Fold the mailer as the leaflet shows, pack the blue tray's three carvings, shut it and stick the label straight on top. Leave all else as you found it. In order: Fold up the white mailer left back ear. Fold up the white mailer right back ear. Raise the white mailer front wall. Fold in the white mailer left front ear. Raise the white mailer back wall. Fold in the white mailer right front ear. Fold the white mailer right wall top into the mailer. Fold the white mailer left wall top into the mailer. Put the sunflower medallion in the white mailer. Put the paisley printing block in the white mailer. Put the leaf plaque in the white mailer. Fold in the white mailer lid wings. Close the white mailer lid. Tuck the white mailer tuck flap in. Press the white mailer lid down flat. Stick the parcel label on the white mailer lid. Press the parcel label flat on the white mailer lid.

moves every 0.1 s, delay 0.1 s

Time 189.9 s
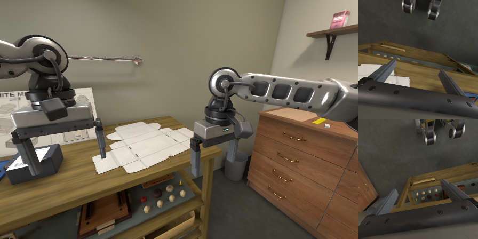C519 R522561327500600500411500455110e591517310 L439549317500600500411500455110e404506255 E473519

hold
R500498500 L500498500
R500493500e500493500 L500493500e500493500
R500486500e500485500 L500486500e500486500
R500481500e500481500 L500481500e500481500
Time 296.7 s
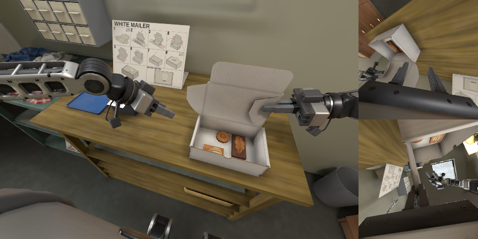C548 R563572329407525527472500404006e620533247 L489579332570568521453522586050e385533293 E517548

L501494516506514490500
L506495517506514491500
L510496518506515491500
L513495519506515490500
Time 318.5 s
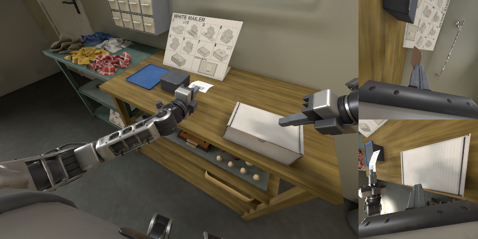C548 R574578317465582545583550476000e625523228 L522581360552506585502400506000e428591289 E517548

L541500465499499501500e538513491
L540500465499499501500
L540499465498500501500
L541500465498500501500
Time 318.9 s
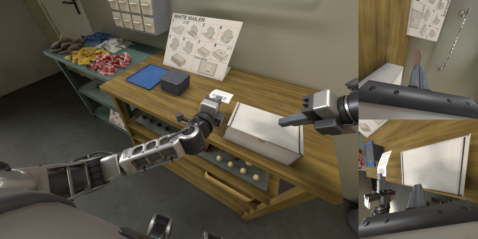C548 R574578317465582545583550476000e625524228 L539581344551508586504400507000e446597284 E517548

L542501466
L542503468499500500500
L543505470e541498487
R501500501 L545507472e540490498
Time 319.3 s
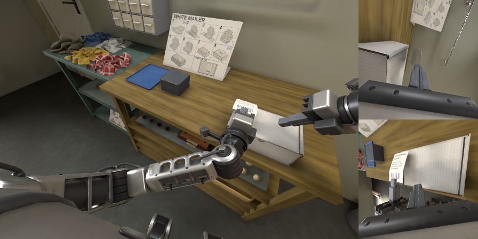C548 R574578317465582545583550476000e625524228 L558581330550510586505401509000e464597277 E517548

R508503515500506500500 L542514476e535486505
R517508534500512500500 L536523479e529485506
R522512543500515500500 L522522488e518490504
R523511543501516500500 L507515496e506497502
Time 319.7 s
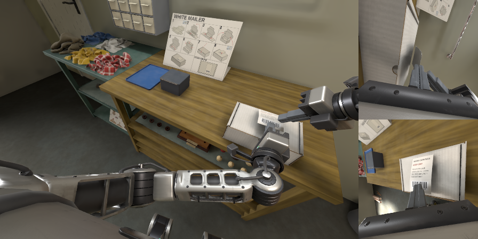C548 R579581327470582549580550466000e623523236 L575589319550510586504400509000e477592279 E517548

R515507528501511500500 L500508499
R506502510
R501500501500501500500
hold
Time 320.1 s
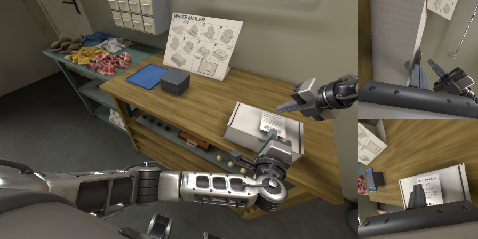C548 R585583336477581553575550457000e622523241 L576591319550510586505401509000e476592279 E517548

R500501500
R499512498 L500501499
R498527496 L499501497
R498528497
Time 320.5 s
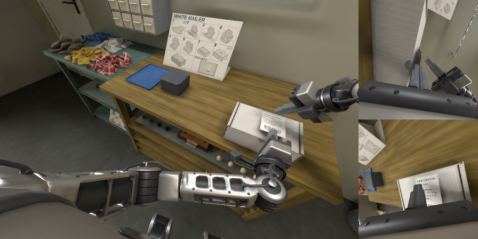C548 R584589336477582553575550456000e622525241 L576592318551510586505401509000e476592279 E517548

R499519499 L499500499
R500510500
hold
hold
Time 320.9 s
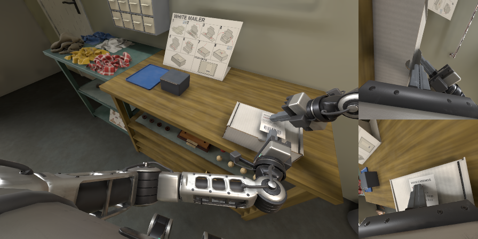C548 R584593335476581553575550457000e622527242 L575592318551510586505401509000e476592279 E517548

L500497500500500500512
L500496499
L497496494
L493497488
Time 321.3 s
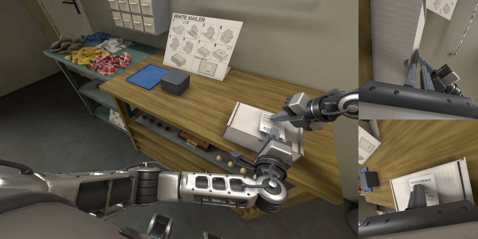C548 R583593335476581553575550457000e622527242 L575591318550511586505401509012e476592279 E517548

L487494475e492503502
L482493469e491503502
L488495480
hold
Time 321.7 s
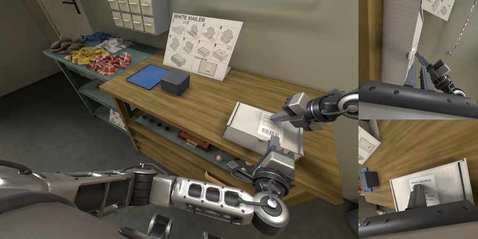C548 R584594335477581553575550457000e622527242 L569588307551511586505401510012e472594279 E517548

hold
hold
hold
hold
R498495495 L484494505
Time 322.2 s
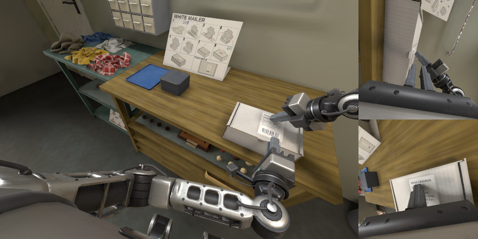C548 R584594335477581553575550457000e622527242 L569588307551510586505401509012e472594278 E517548

R495488489 L467488511
R491489486 L461486513
R491498485 L462486512
R495509490 L462486512e467499514
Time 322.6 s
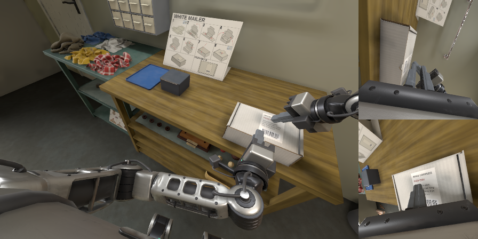C548 R581591330477581553575550456000e623526238 L553582312551511585505401509012e458596283 E517548

R497513495 L462486512
R495501492 L462486513
R492487485e503492488 L465487512
R489488481 L478492507
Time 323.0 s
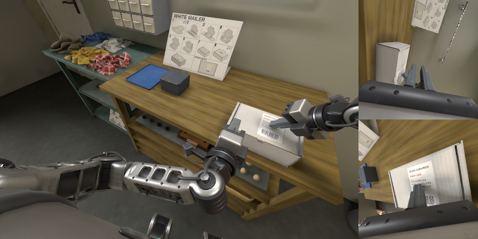C548 R578591325477581553575550456000e624526235 L537576318551511585505401510012e443594289 E517548

R488499480
R493510487
R498515495 L501500500
R499502500
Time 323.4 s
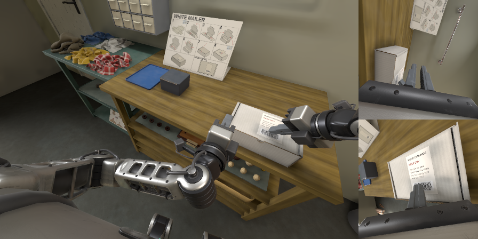C548 R575593320477581553575550456000e625527232 L535575318551510586505401509012e441594289 E517548

R500486500
R500486500
R500495500
hold
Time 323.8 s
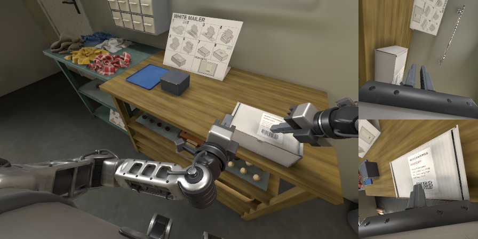C548 R575589320477582553575550456000e625526231 L535575318551510586505401509012e442594289 E517548

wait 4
R500500501
hold
hold
hold
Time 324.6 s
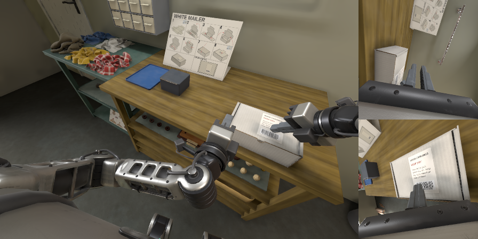C548 R575589320477582553575550456000e625526232 L535575318551510586505401509012e442594289 E517548

R502506503
R504511506
R503513505
R501512501
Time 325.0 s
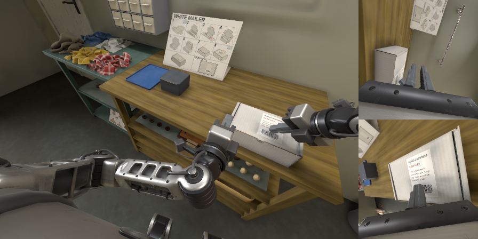C548 R576593322477582553575550456000e624527233 L535575318551510586505401509012e442594289 E517548

R500507500
hold
hold
R500490500e501493497
R501477499e500489496
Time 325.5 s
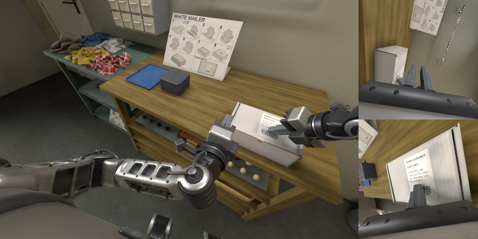C548 R576594322477581553575550456000e624526233 L535575318551510586505401509012e442594289 E517548

R506472497
R512475493
R515477492
R514480492
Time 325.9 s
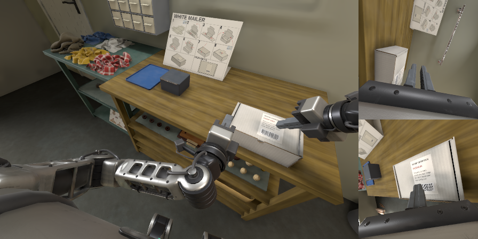C548 R580582319477581553575550456000e625524226 L535576318551510586505401509012e442594289 E517548

R508487495
hold
hold
hold
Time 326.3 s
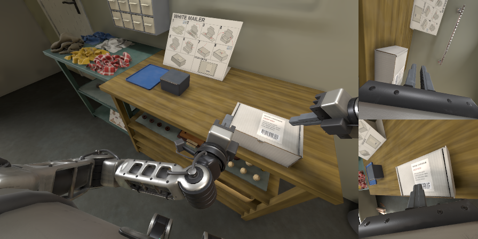C548 R582578318477581553575550456000e626524224 L535576318551510586505401509012e442594289 E517548

R517492491500500500540 L500500500500500500540
R534484481500500500540 L500500500500500500540
R540480477500500500540 L500500499500500500540
R536482479500500500540 L500500500500500500540
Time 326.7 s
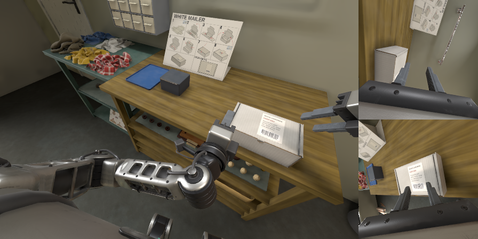C548 R594572311477581553575550456056e626526212 L535576318551510586505401509052e441594289 E517548

R522489488500500500540 L500500501500500500540
R507496496500500500530 L500500500500500500529
R500500500
hold
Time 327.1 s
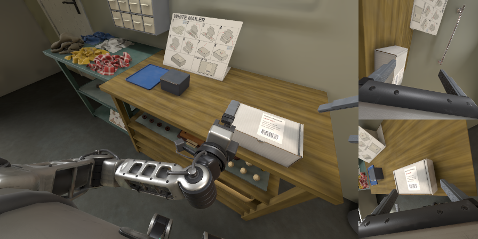C548 R600569308476581553575550457110e626527207 L535576318551510586505401509110e441594289 E517548

hold
hold
hold
hold
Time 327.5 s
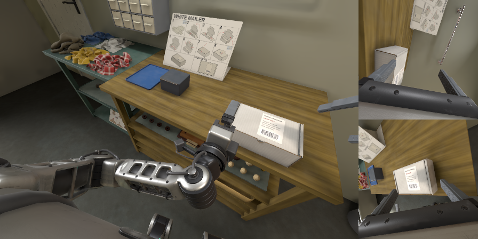C548 R600569308477581553575550456110e626527207 L535576318551510586505401509110e441594289 E517548

hold
hold
hold
hold
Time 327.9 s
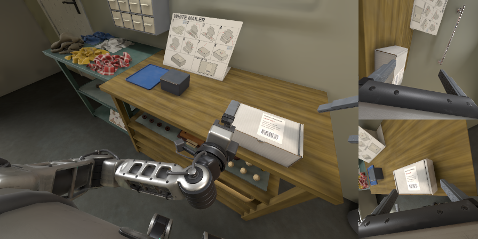C548 R600569308477581553575550456110e626527207 L535576318551510586505401509110e441594289 E517548

done
